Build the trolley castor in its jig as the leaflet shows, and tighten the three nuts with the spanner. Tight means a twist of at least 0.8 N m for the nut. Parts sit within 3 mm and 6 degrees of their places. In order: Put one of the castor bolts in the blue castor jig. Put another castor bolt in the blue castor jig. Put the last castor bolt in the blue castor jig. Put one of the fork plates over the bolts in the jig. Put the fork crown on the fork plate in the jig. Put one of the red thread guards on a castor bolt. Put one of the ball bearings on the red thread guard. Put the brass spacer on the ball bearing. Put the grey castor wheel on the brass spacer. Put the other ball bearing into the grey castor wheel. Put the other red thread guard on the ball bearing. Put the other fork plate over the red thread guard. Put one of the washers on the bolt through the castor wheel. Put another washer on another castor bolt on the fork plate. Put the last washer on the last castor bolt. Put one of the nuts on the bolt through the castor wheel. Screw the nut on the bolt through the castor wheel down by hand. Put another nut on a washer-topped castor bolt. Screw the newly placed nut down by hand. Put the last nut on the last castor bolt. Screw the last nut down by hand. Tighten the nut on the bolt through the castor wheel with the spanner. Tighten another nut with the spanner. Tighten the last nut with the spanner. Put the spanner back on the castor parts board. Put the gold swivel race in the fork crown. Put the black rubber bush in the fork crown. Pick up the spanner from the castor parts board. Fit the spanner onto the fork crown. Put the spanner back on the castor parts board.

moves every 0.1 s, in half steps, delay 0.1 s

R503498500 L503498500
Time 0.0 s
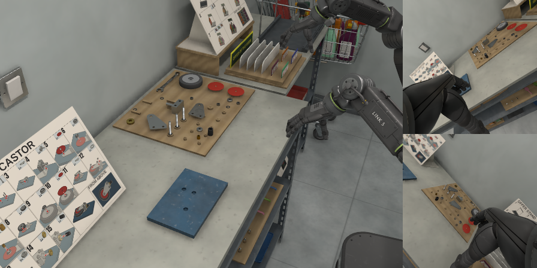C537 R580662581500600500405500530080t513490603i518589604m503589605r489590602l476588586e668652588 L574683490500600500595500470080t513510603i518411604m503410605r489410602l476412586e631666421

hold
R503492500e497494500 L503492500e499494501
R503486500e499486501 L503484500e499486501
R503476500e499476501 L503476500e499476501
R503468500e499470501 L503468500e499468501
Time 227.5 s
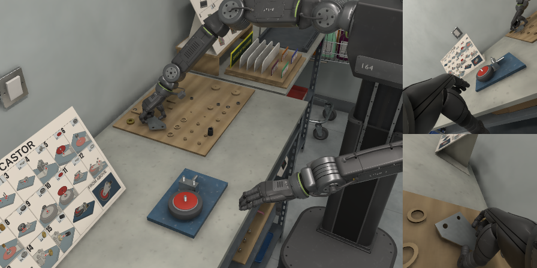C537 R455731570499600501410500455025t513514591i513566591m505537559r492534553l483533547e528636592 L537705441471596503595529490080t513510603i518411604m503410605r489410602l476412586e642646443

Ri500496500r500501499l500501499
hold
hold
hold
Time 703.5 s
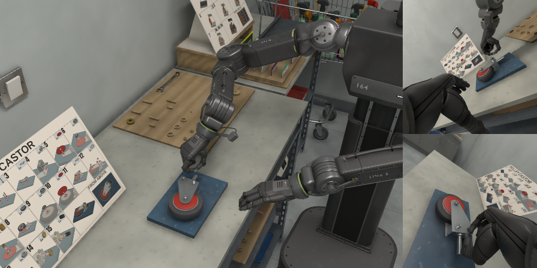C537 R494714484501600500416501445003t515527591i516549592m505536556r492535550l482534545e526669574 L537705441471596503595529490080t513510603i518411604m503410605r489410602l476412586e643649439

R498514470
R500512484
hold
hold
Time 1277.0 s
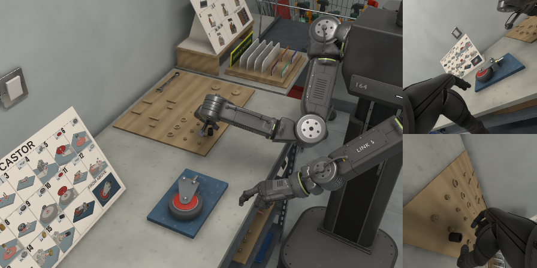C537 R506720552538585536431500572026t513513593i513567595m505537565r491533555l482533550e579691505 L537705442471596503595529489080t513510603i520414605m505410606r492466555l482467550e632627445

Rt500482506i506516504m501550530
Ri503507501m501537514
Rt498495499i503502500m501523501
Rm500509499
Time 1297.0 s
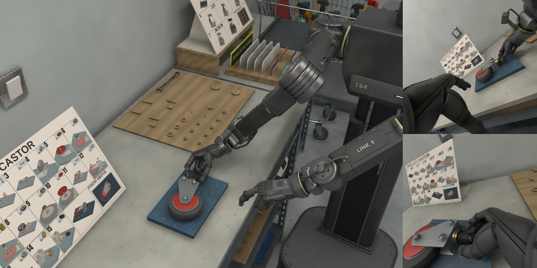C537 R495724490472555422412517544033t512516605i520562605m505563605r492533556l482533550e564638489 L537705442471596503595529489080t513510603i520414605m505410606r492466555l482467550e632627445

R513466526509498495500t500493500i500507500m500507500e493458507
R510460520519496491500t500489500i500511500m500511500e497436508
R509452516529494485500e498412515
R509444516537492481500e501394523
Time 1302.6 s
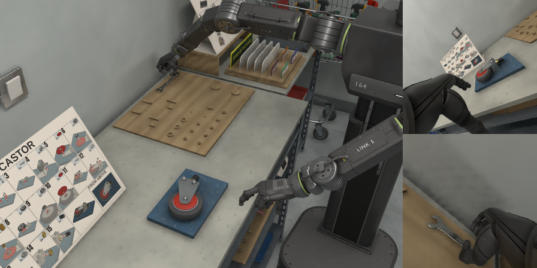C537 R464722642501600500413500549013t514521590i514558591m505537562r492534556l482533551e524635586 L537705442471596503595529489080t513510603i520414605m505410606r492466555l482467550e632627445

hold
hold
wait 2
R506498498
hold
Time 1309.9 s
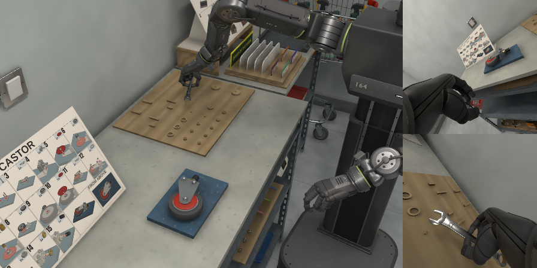C537 R489715603499600501401499512002t514527591i516547591m505538552r491536547l481535543e524613558 L572698434471595494594530514019t513476604i520444605m505444605r492466555l483467550e676638424

R551504428499482499500e507490462 L556488488503488500500t500504501
R545504439497486497500e506490468 L550488490500490500500
R537502451 L544490493500490500500
R531500465 L537490494500492500500
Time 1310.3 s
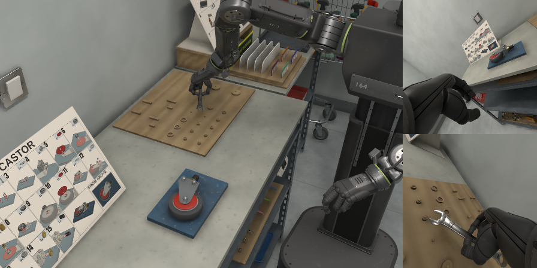C537 R498716590499600501400499501002t514527591i516547591m505538552r491536547l481535543e525611551 L582696432471595493593530522023t513479604i520443605m505443605r492466556l483467550e686638424

R520500480 L526494496
hold
hold
hold
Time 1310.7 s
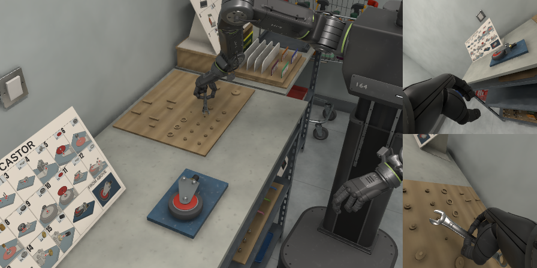C537 R502716585500600500400500499002t514527591i516547591m505538552r491536547l481535543e525611548 L586695431471595492592530525024t513479605i520443605m505443605r492466556l483467550e691638424

hold
hold
Ri501495499
R501498501
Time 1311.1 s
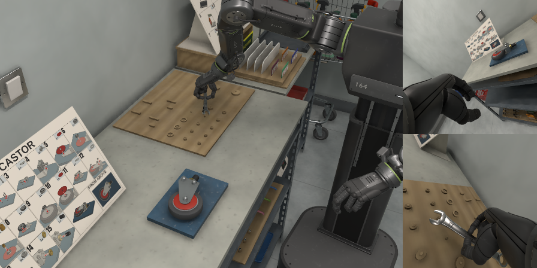C537 R502716585500600500400500499002t514527591i516547591m505538552r491536547l481535543e525611548 L586695431472596492592530525024t513479605i520443605m505443605r492466556l483467550e691638424

hold
hold
hold
hold
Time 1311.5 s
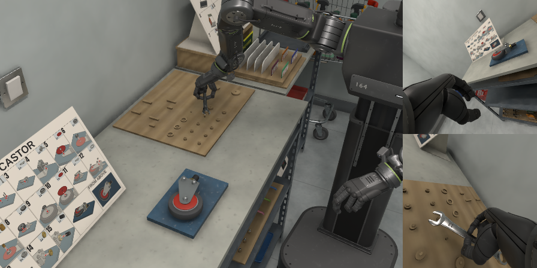C537 R502716585500600500400500499002t514528591i516548592m505538552r491536547l481535543e525611548 L586695431472596492592530525024t513479605i520443605m505443605r492466556l483467550e691638424

R501498499t502511494i501493496
R500498497501498501500 B500500498
R499498496 B501501497
R499498496500498500500 B501501496
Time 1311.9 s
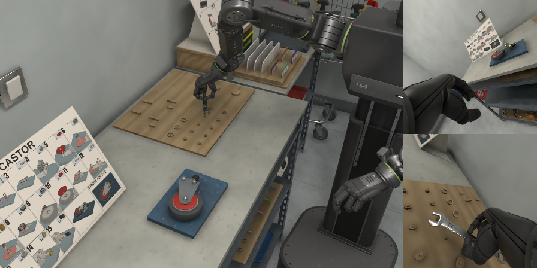C537 R502716586500600500400500499002t514528591i516548593m505538552r491536547l481535543e525611548 L586695431472596492592530525024t513479605i520443605m505443605r492466556l483467550e691638424

R499498493499498501500 B501501495
R498498491499496501500 B501502494
R496498490 B502502493
R495496486500496500500 B502502492
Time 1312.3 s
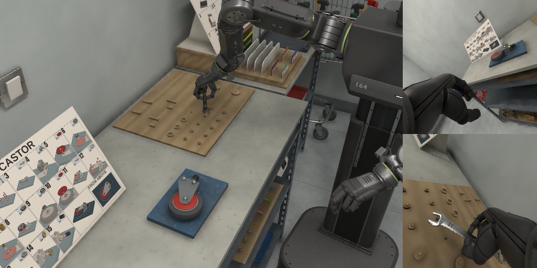C537 R502716586500600500400500499002t514528591i516548593m505538552r491536547l481535543e526611549 L585695431471596492593530524024t513479605i520443605m505443605r492466556l483467550e689638423

R494496484500496500500 B502503491
R493498483500494500500 B502503490
R493498483500494500500 B503503489
R491498481500494500500 B503503488
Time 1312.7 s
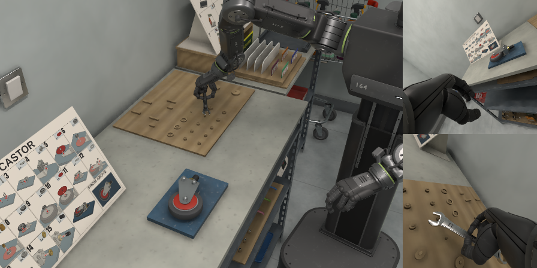C537 R502716586500600500400500499002t514528591i516548593m505538552r491536547l481535543e527611549 L582695432471596493593530521024t513479605i520443605m505443605r492466556l483467550e686638420

R490498480500494500500 B503503487
R490498477500494500500 B503504486
R489498475500494500500e505492493 B503504485
R489496475500492500500e505490493 L503498500 B503504484
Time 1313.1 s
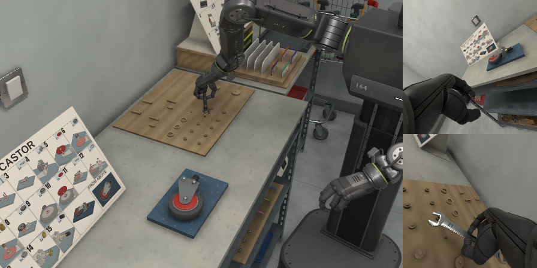C537 R502716586500600500400500499002t514528591i516548593m505538552r491536547l481535543e528610550 L578695433471596494594530518024t513479605i520443605m505443605r492466556l483467550e682638417

R487496474499492501500 B504505483
R486498472499490501500 B504505482
R485498468500490500500 B504505482
R485498468500490500500 B504505481
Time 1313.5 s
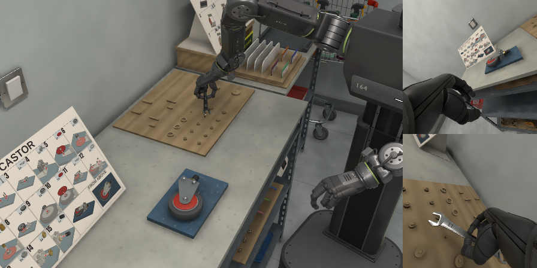C537 R502716586500600500400500499002t514528591i516548593m505538552r491536547l481535543e530609552 L573695434471596496595530513024t513479605i520443605m505443605r492466556l483467550e676638413

R485498468500490500500 B505505480
R485498468500490500500 B505505479
R482498465500490500500 B505506479
R481498463499490501500t502510495e504496483 B505506479
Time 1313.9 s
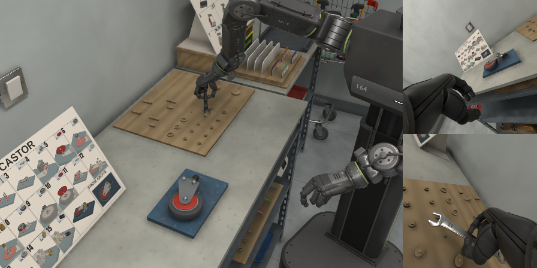C537 R502716587500600500400500499002t514528591i516548593m505538552r491536547l481535543e531609553 L567695436471596497595530507024t513479605i520443605m505443605r492466556l483467550e669638409

R484496464499490501500e504496483 B505506478
R483496462500490500500e504496483 B505506477
R483498462500488500500e503496479 B505506477
R481498461500488500500e503498482 B505506477
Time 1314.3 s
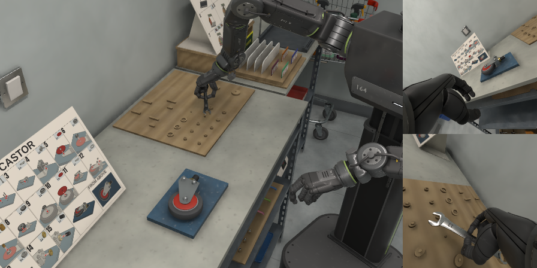C537 R503716587500600500400500500002t514528591i516548593m505538552r491536547l481535543e534608554 L561695438470596499596530500024t513479605i520443605m505443605r492466556l483467550e660638405

R481498461500488500500e503498482 B505506476
R480498459500488500500e503498479 B506506475
R480498459499488501500e501498480 B506506475
R480498459499488501500e501500480 B506507476
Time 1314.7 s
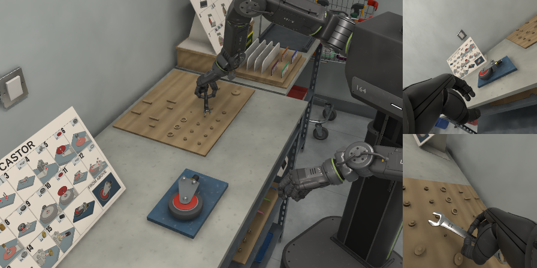C537 R503716587500600500400500500002t515528591i516548593m505538552r491536547l481535543e536608556 L555695442470596502595530493024t513479605i520443605m505443605r492466556l483467550e651638401

R478498460500488500500e501498480 B505507476
R480496459500488500500e503498479 B505507475
R480496459501488501500e503498479 B506506475
R480498459500488503500 B506506475
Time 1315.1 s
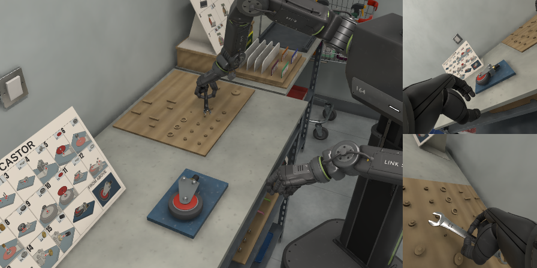C537 R503716587500600500400500500002t515528591i516548593m505538552r491536547l481535543e538608557 L548695445471596504595530486024t513479605i520443605m505443605r492466556l483467550e641638397

R479500458500488500500 B506507475
R479498458500488500500 B506507475
R480496456500488500500 B506506476
R480496459499488501500 B505506476
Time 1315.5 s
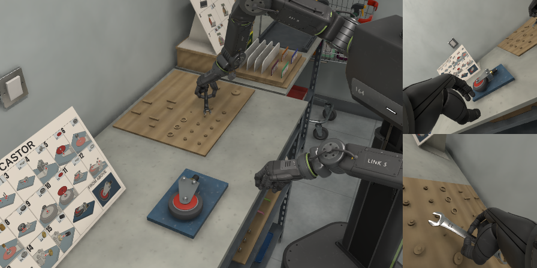C537 R503716588500600500400500500002t515528591i516548593m505538552r491536547l481535543e540607558 L542695450471596506593530479024t513479605i520443605m505443605r492466556l483467550e631638395

R478498460499488501500 B505507476
R480498462499488501500 B505507476
R481498461500488500500e500498484 B505506476
R481498461500488500500e499498487 B505506477
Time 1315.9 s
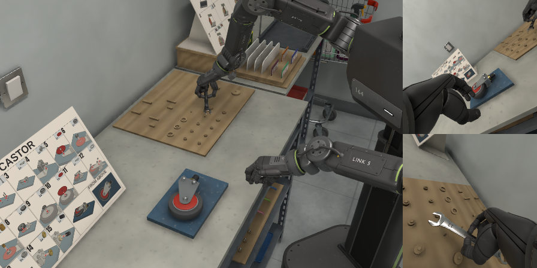C537 R503716588500600500400500500002t515528591i516548593m505538552r491536547l481535543e542608559 L536695454472596508591530472024t513479605i520443605m505443605r492466556l483467550e621638393

R481498463500490500500e500498484 B506506477
R483498462500490500500e500500484 B506506477
R483498462500490500500 B505506478
R481498463500490500500 B504506479
